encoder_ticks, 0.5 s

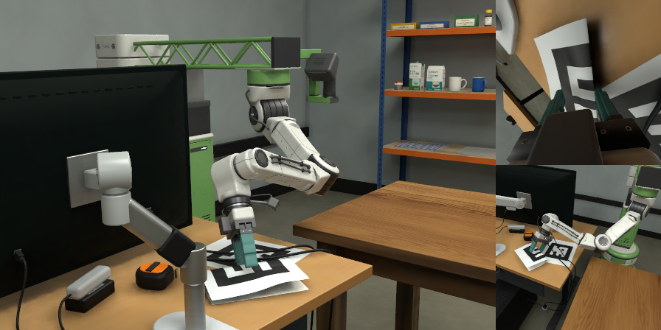R joints 24 66 64 79 -32 -91 35, 701 -559 776, 46 -28 -84, -71 45 -54, 56. Torso joints 240. Camera 1476 -1463 1250, -63 75 -20, 76 64 -2
2316,2801,2774,2946,1680,1014,2451,56,240

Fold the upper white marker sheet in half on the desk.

2374,2838,2682,2802,1512,876,2506,56,241
